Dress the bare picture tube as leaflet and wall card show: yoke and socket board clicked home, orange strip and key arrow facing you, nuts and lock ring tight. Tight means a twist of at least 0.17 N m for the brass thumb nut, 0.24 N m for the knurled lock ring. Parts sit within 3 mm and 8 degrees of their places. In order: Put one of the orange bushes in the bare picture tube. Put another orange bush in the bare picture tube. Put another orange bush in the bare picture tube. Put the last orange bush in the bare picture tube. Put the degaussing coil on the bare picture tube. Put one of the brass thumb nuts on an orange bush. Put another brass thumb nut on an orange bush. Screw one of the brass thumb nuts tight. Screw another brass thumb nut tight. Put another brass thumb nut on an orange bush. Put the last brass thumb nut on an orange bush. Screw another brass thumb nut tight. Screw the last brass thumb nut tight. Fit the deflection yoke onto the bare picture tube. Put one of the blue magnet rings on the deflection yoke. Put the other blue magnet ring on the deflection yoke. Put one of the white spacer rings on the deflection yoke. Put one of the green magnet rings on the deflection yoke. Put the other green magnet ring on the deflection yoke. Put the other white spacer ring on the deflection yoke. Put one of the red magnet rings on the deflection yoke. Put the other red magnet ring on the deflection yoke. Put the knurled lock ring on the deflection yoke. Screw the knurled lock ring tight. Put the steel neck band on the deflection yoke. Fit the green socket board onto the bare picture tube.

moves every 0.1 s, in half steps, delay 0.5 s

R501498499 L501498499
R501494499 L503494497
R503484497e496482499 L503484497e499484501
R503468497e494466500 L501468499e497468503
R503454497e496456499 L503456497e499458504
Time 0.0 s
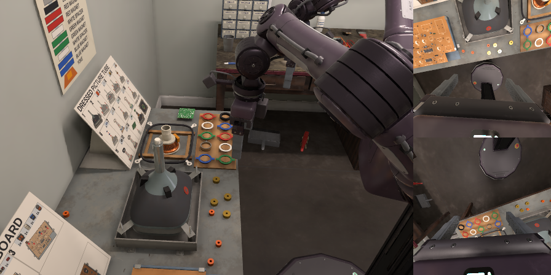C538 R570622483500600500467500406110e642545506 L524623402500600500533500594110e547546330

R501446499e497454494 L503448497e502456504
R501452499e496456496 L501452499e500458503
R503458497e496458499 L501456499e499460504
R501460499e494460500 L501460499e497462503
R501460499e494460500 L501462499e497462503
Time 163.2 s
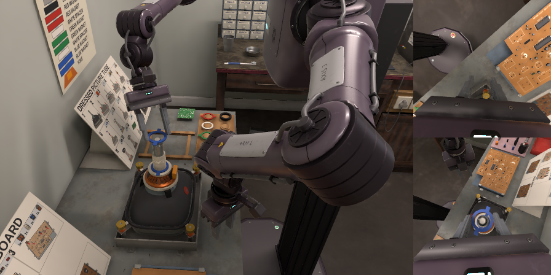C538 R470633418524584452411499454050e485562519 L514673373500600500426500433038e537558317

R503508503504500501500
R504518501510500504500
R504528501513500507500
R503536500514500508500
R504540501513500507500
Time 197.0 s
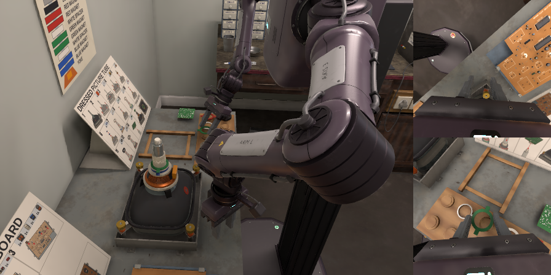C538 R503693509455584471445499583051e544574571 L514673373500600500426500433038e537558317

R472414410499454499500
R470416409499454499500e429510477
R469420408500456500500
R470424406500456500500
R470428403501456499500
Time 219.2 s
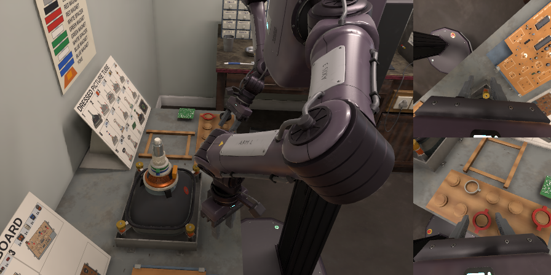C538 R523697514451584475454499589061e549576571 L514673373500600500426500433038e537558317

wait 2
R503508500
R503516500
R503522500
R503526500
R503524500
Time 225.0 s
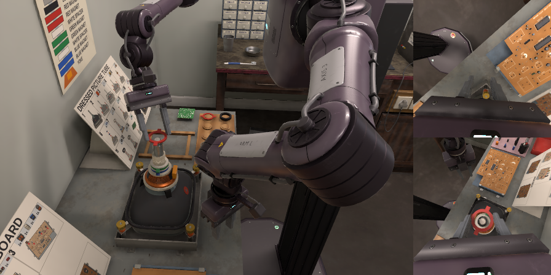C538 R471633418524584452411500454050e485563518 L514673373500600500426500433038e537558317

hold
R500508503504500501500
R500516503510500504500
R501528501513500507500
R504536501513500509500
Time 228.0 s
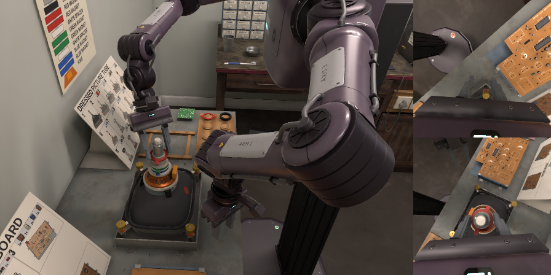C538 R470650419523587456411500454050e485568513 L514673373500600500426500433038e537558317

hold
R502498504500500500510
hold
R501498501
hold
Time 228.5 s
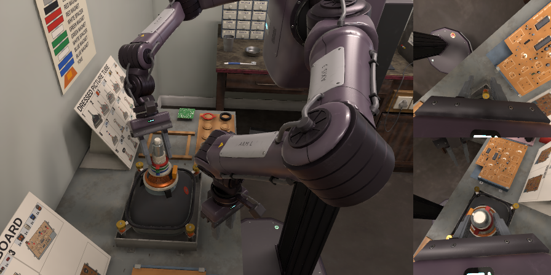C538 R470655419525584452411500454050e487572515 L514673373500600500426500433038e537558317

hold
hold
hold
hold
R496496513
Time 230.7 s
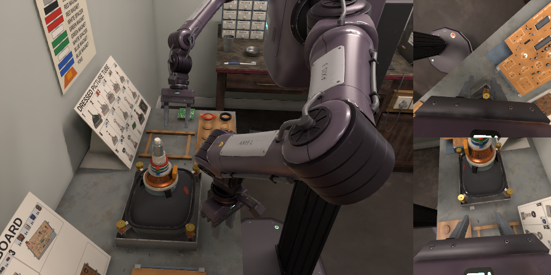C538 R479667478492584446401500514060e522571564 L514673373500600500426500433038e537558317

R542544610500542500500
R543544609500542500500
R543544609501542501500
R542544608501542501500
R537542595500538500500
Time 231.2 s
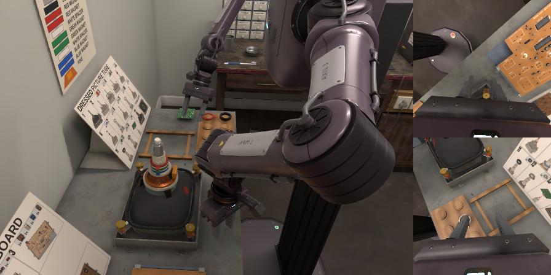C538 R492681512470584455417500556060e547562574 L514673373500600500426500433038e537558317

R531536578500530500500
R520524555501522501500
R511514532501514501500
R506506514
hold
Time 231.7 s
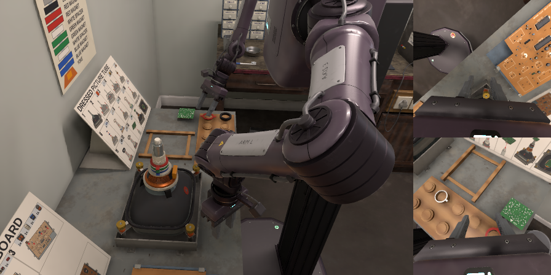C538 R503693542455584470445500583060e551562575 L514673373500600500426500433038e537558317

R501498499500500500500
R501498499
R501500499
R503506497e489508498
R504514496
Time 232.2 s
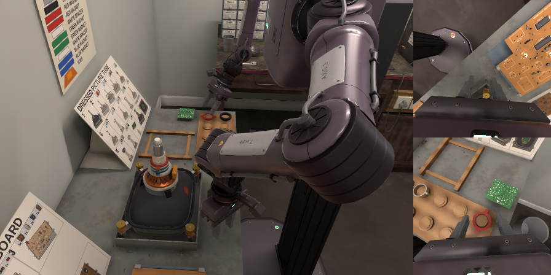C538 R506697550452584475454500589060e551564574 L514673373500600500426500433038e537558317

R501522496
R504528498
R501524499
R501520499
R501512499
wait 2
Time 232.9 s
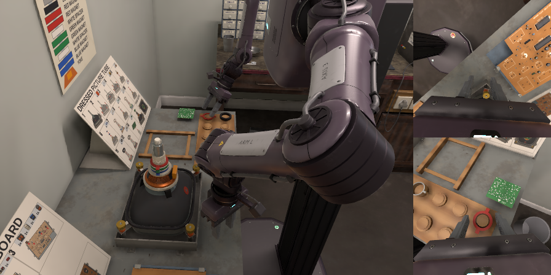C538 R506701550452584475454500589060e548569573 L514673373500600500426500433038e537558317

R503498500500500500482
hold
hold
hold
hold
hold
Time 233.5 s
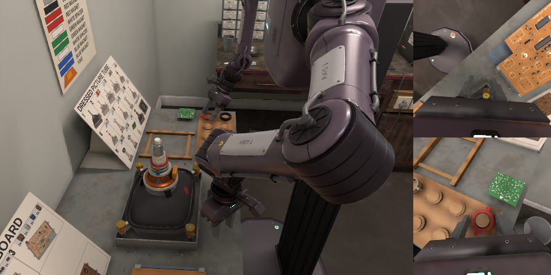C538 R506705550452584475454500589060e547572572 L514673373500600500426500433038e537558317

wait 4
R501500496
hold
hold
hold
R501496499
R501490499
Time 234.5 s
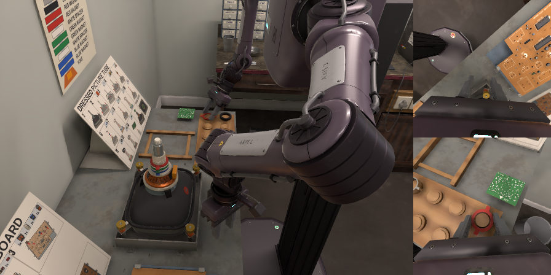C538 R506705550452584475454500589050e547572572 L514673373500600500426500433038e537558317

R501482499
R501474496
R497462480500492500500
R490452458500482500500
R484442433500474500500
R476434412500468500500
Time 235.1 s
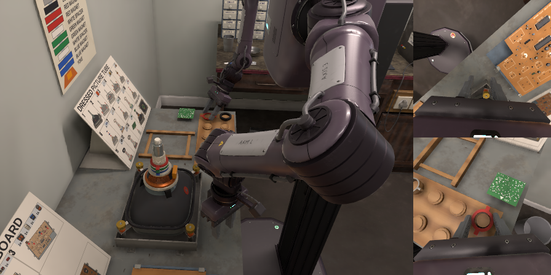C538 R506704549452584475454500589050e548570573 L514673373500600500426500433038e537558317

R476432400500464500500
R474432396500464500500
R474434396500464500500
R474434396499462499500
R474436393499464499500
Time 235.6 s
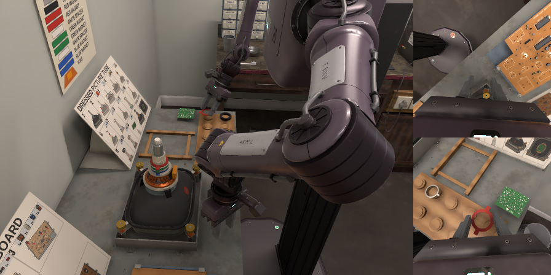C538 R503691538456584469441500581050e551559575 L514673373500600500426500433038e537558317

R474438393500464500500
R474438393500464500500
R474438393499464499500
R474440393499464499500e423530477
R474440393500464500500
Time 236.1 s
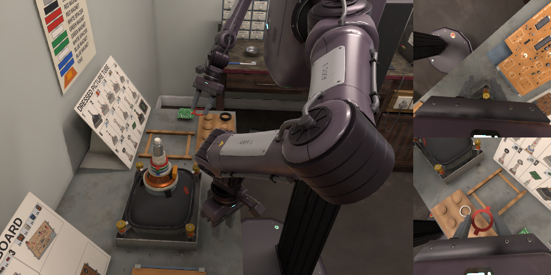C538 R495673509470584455417500556050e550557575 L514673373500600500426500433038e537558317

R473442395500464500500
R474444393500464500500
R472444392500464500500
R472444392500464500500
R474446390500464500500e394494406
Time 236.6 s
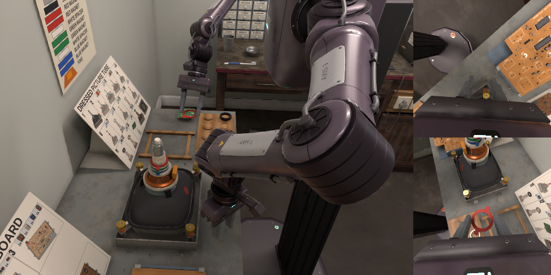C538 R487656479487584447403500524050e533564570 L514673373500600500426500433038e537558317

R474450390500464500500
R474456393500466500500
R477462399500468500500
R482476414499472501500
R485492434499478501500
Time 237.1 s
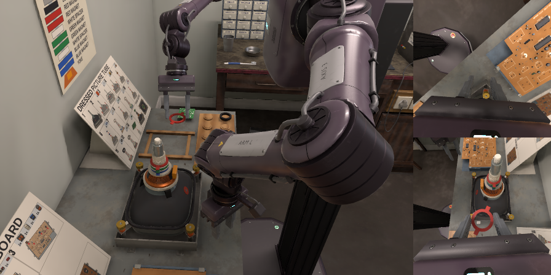C538 R479640449506584446401500489050e504568550 L513673373500600500426500433038e537558317

R490504461499486501500
R498512484499492501500
R500508497499496501500
hold
R503500503
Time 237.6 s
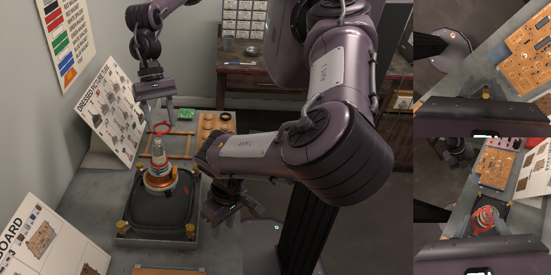C538 R472631422522584451409500460050e487564522 L513673373500600500426500433038e537558317

hold
hold
hold
R502498504
hold
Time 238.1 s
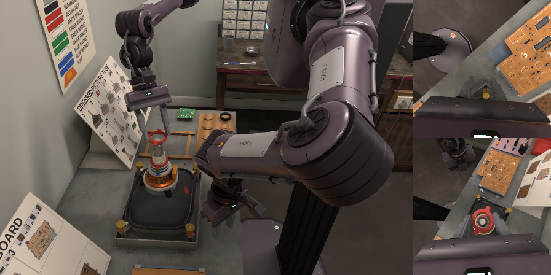C538 R471633418524584451411500454050e486564518 L514673373500600500426500433038e537558317

hold
hold
R502506504506500503500
R500516506511500505500
R502528504513500507500
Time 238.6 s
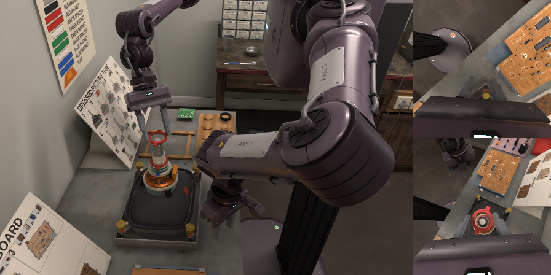C538 R471633418524584452411500454050e486564519 L514673373500600500426500433038e537558317

R503536503513500507500
R504540501513500507500
R501540501510500507500
R501530501507500504500
R503520503506500503500
R503510503
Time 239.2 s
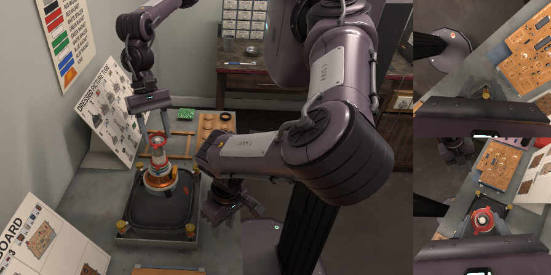C538 R471638419521588458411500454050e485564514 L514673373500600500426500433038e537558317

hold
R503498503
hold
hold
R503500503
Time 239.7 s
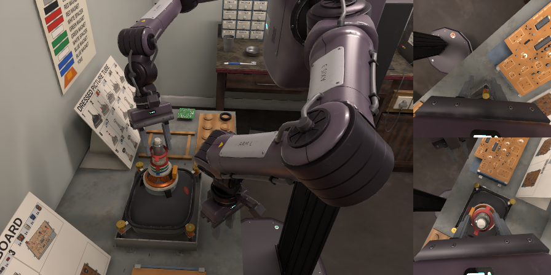C538 R471647418518592466411500454050e484565509 L514673373500600500426500433038e537558317

R503504503
R502504504
R500502506
R500502506494500497500
R502506504489500495500
R503512503481500491500
R503518500476500488500
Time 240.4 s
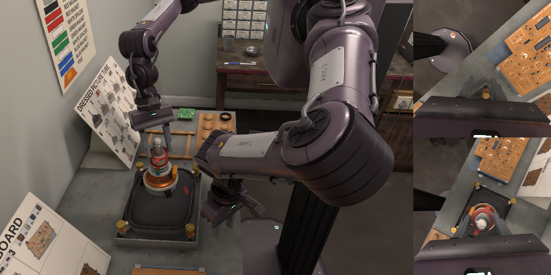C538 R471648419518592466411500454050e484566510 L514673373500600500426500433038e537558317

R501522501483500492500
R503520503
R501510501
R503502500
hold
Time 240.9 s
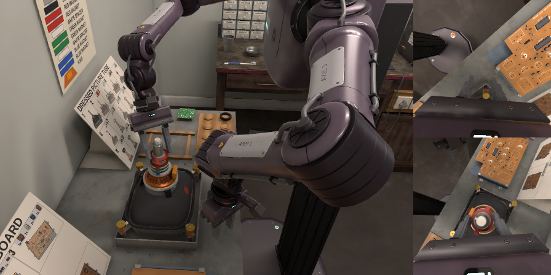C538 R471651419524586454411500454050e486570515 L514673373500600500426500433038e537558317

hold
hold
hold
R503500503500500500510
hold
